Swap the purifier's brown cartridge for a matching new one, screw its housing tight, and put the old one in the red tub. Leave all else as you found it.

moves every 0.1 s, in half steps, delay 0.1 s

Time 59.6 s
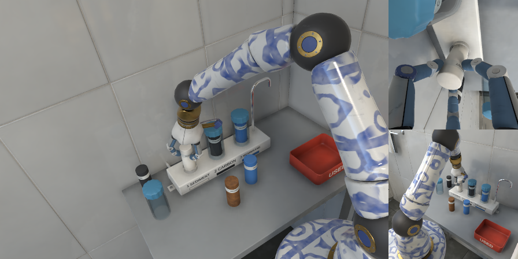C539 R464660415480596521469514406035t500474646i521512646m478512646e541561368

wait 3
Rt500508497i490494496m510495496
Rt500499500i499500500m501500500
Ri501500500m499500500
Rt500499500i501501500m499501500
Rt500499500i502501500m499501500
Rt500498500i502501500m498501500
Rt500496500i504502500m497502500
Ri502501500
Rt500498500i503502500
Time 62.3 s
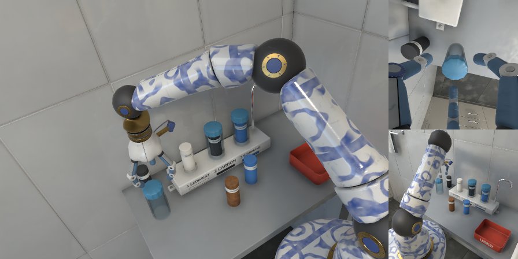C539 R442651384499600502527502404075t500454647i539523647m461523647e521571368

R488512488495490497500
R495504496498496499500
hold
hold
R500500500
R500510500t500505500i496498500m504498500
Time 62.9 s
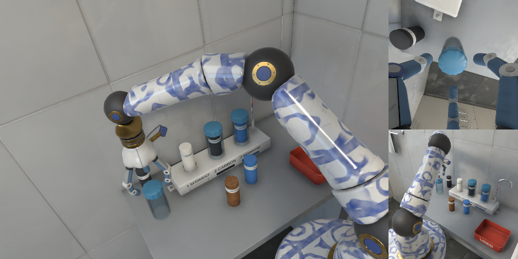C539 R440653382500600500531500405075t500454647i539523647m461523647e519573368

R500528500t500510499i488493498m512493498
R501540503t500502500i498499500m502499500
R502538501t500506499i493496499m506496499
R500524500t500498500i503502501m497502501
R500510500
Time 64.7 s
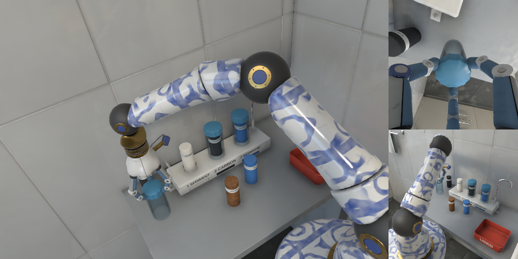C539 R440661383500600500531500405049t500468645i528516646m471517646e518575370

hold
hold
R500482500500498500500
R500462500500496500500
R502434501500490500500
R503412504500486500500
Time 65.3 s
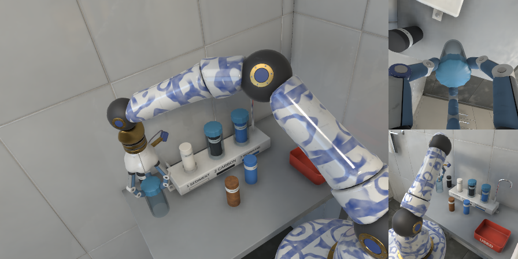C539 R440653383500600500535500406049t500468645i528516646m471517646e519573369

R508402511500482500500
R515402520500480500500
R524408533501478498500i462479476m539477476
R532420544501478498500
R544438558498478499500
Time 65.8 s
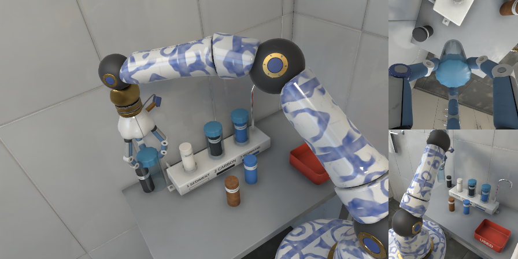C539 R445628390500600500552500414049t500468645i528516646m471517646e524568367

R552456568498480499500
R557472577501482498500
R557484577501482498500
R553492571500484500500
R544496561500486500500e521512525
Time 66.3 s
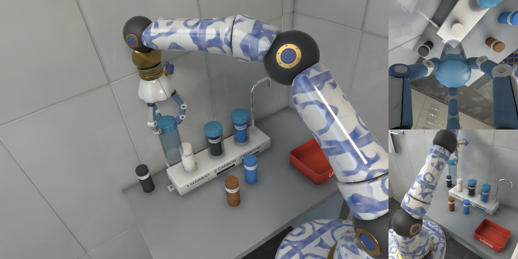C539 R460621409500600500566500425049t500468645i528516646m471517646e532568372

R530500540501490498500e515512520
R516506523501494498500
R507506510
hold
hold
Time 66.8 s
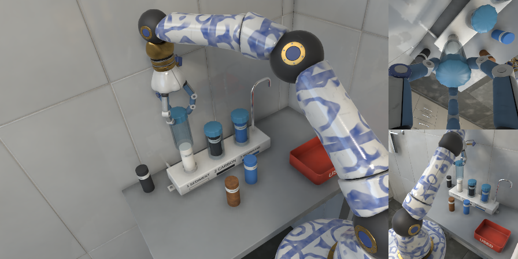C539 R464622416501600500570500428049t500468645i528516646m471517646e534570375

hold
R501508498
R502520501
R502536501501500503500
R500552500
R503562499
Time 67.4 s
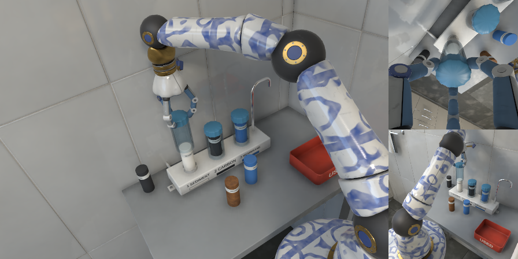C539 R464628416500600500570500428049t500468645i528516646m471517646e536570376

R500566500
R500562500
R500554500
R502536501
R502522501
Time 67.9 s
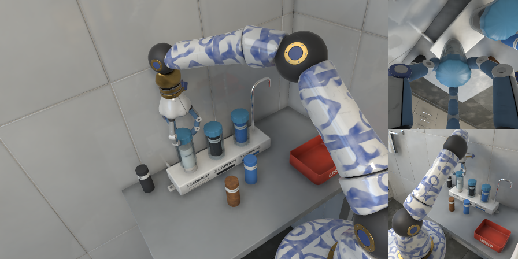C539 R464645415500600500570500428049t500468645i528516646m471517646e537573379

R500516500
R501512498
R501506498
hold
hold
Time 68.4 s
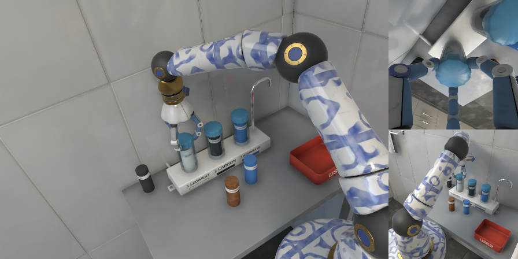C539 R464647416499600500569501428049t500468645i528516646m471517646e537573380

R498502499500544500500
R498502499500590500500
R499502497500610500500
R498502499500612500500
R498502499502614501500
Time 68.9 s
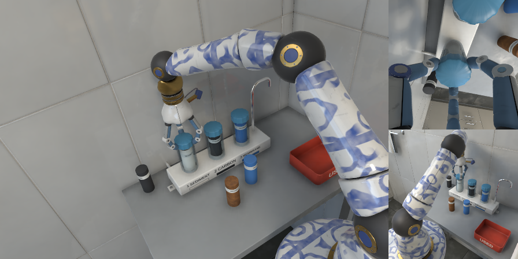C539 R464648416500600500504500400049t500468645i528516646m471517646e534571376

R498502499502614501500
R498502499502614501500
R498502499502614501500i461481476
R498502499502612501500
R497502501500612500500
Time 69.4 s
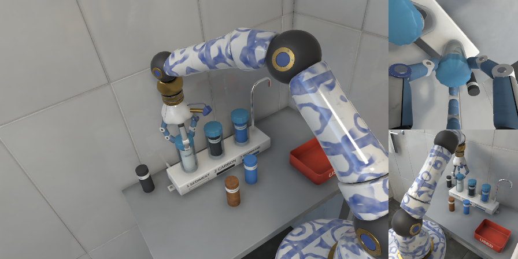C539 R464648415500600500416500446049t500468645i528516646m471517646e530568371

R497502501502612501500
R499502502502612501500
R499500502502612501500e490496489
R499500502502614501500
R499500502502612501500
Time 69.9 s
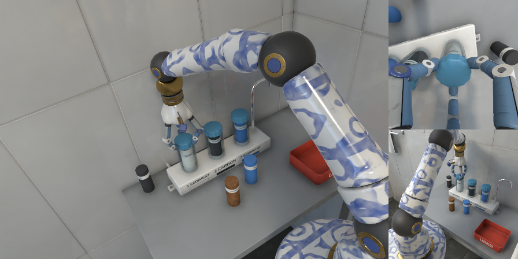C539 R464648415500600500411500545049t500468645i528516646m471517646e527566367

R499500502502612501500
R501500503502612501500
R501500503502614501500
R501500503502612501500
R501500503500612500500
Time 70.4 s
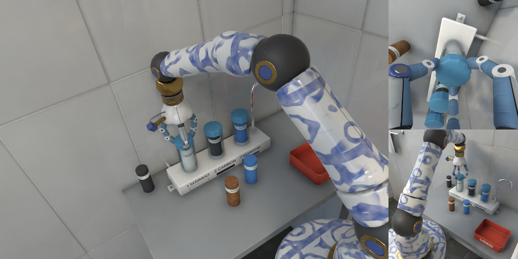C539 R464648415500600500494500600049t500468645i528516646m471517646e523565363

R502500501500612500500
R502500501502612501500t500523491i470484484m531482484
R502500501502612501500t500508498i489494497m511493497
R502500501500604500500t500499500i500500501m500500501
R502500501500566500500t500499500i501501500m499500500
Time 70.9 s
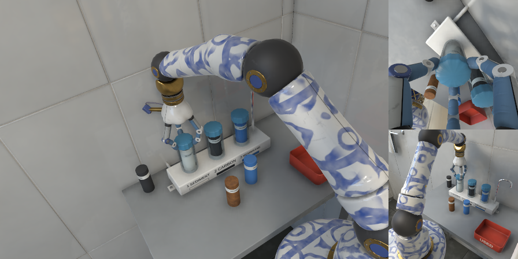C539 R464648416499600499582501558052t500466646i529516646m470517646e519565359

Rt500499500m498501500
Rt500499499i501502499
Rt500496500i504504500m496502500
Rt500494500i505504500m496502500
Rt500494501
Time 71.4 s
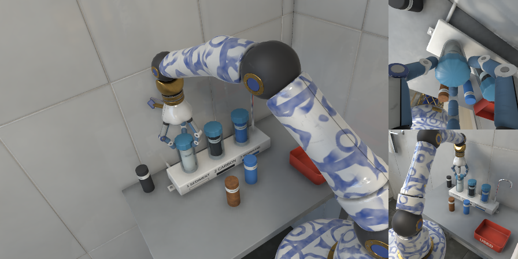C539 R464649416500600500587501549061t500462645i533519646m467519646e518565358

R500498500500492500500t500497501
R500500500501454498500
R500500500501414498500
R500500500500394500500
R500500500498390499500
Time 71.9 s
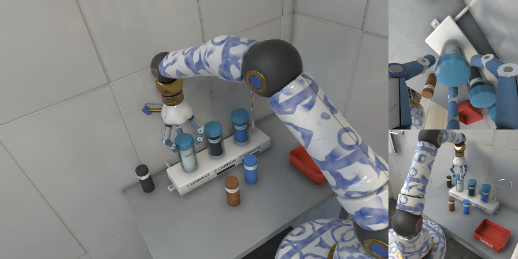C539 R464649416500600500550500587066t500459646i535521646m465520646e520565360

R500500500498390499500
R500500500498388499500
R501500498500388500500
R500500500500388500500
R500500500499390497500
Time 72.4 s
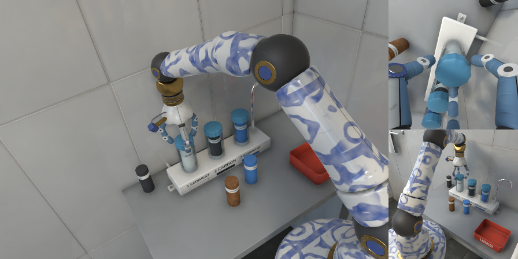C539 R464649415500600500450500587066t500459646i535521646m465520646e524565364

R500500500499390497500e518508522
R500500500498390499500
R502500501498390499500
R500500500500388500500
R500500500500388500500
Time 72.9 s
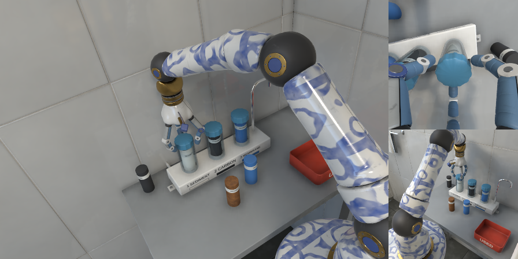C539 R464649416500600500400500502066t500459646i535521646m465520646e528567369

R500500500498390499500
R500500500498390499500
R500500500500390500500
R501500498501388498500
R501500498501388498500
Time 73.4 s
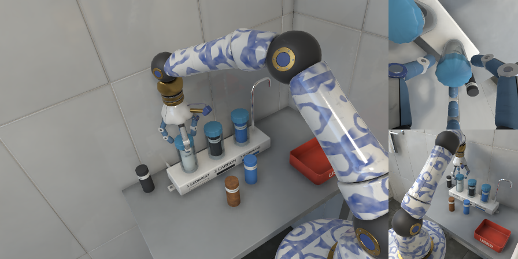C539 R464648415500600500448500415066t500459646i535521646m465520646e532569373

R500500500498390499500
R500500500498390499500
R500502500500388500500t500502500i498499500m502499500
R500500500500388500500t500508500i494496500m504498500
R500500500498396499500t500505500i492495500e514518522
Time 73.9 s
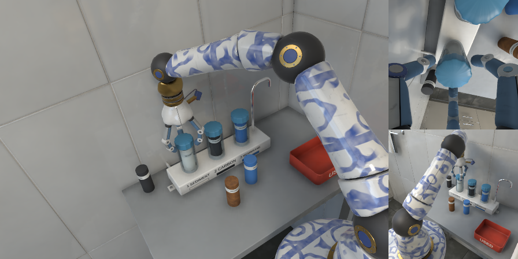C539 R464648416500600500547500412062t500461646i534520646m466520646e536572378

R500500500498436499500t500505500i496498500m504498500
R500500500500476500500t500504500i497498500m504498500
Rt500499500i502500500m504498500
Rt500506498i493495498m507496498
R500500500500510500500t500520493i476485490m523486490
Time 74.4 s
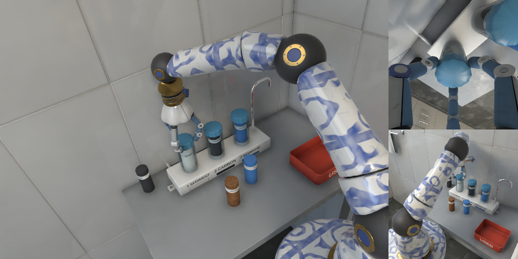C539 R464649415500600500570500429054t500465646i530518646m470517647e537574380

R500500500500548500500t500533486i462477477m537479478
R500498500502588501500t500536482i458476471m541476472
R500498500502606501500t500534483i459476473m539476474
R500498500502610501500t500532484i462477475m537477476
R500498500499612502500t500530486i463478477m535478478
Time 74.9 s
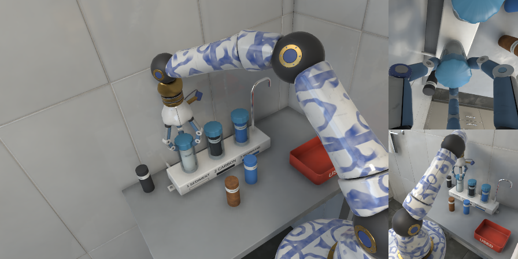C539 R464649416500600500503500400050t500468646i528517646m472517646e534571376

R500498500502612501500t500529487i464479479m534478480
R500498500502612501500i465479479m533479480
R500498500502612501500t500528488i465479480
R500498500502612501500
R500498500502610501500i466480480m532479481
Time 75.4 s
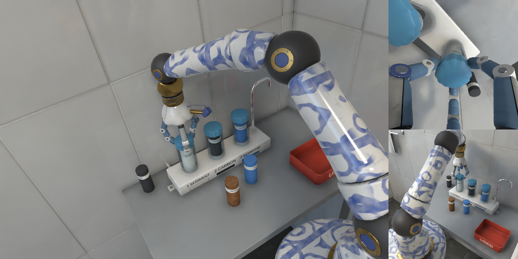C539 R464649416500600500415500447050t500467646i528517646m472517646e530568371

R500498500502612501500
R500498500502610501500
R500496500502610501500t500527488i466480481e490496489
R500496500502612501500
R500496500502612501500t500528488
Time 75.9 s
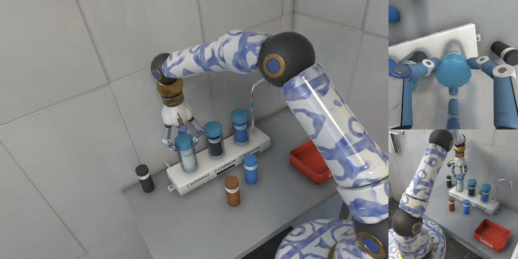C539 R464649415500600500411500545050t500467646i528517646m472517646e527567367

R500496500502612501500
R500496500502610501500t500529487i466479480
R500496500502612501500
R500496500502612501500
R500496500502610501500
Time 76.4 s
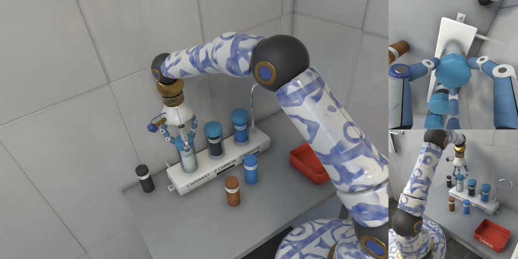C539 R464650415500600499494500600050t500467646i528517646m471517646e523566363

R500496500502610501500
R500496500500612500500t500522492i473484487m526484487
R500496500500612500500t500508498i490494497m510494497
R500496500502604501500t500499500i501500500m499500500
R500496500502566501500t500499500i501500500m499500500
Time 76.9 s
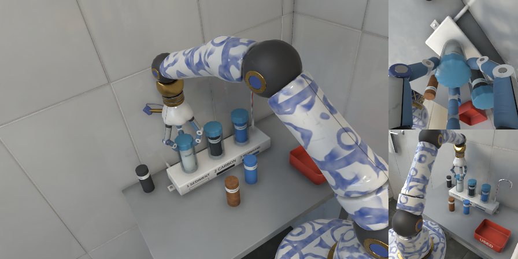C539 R464650416499600500581501558052t500466646i528518646m470517646e518565359

Rt500498500i502500500m499500500
Rt500498500i501501500m499500500
Rt500495500i504503500m496502500
Rt500495500i505502500m495502500
Rm496502500
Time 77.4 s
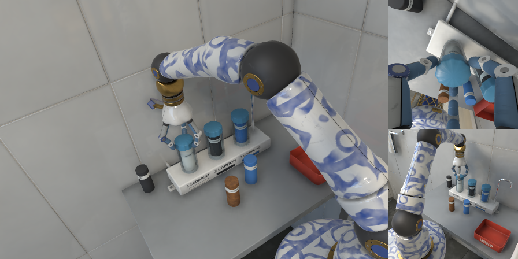C539 R464649416499600500587501549062t500461646i533520646m466520647e518565358

R502500501500492500500m498501500
R502500501499454497500
R500500500499414497500
R500500500500394500500
R500500500500390500500
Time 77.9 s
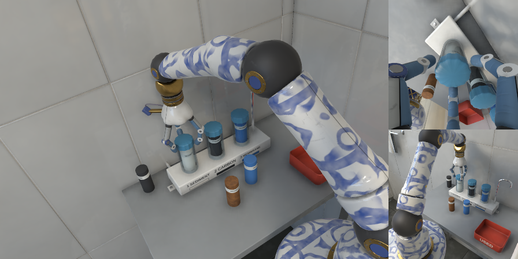C539 R464649416500600500550500587065t500459646i535520646m465520647e520565360

R500498500498388499500
R500500500498388499500
R500500500500390500500
R501500498500388500500
R500500500499388497500
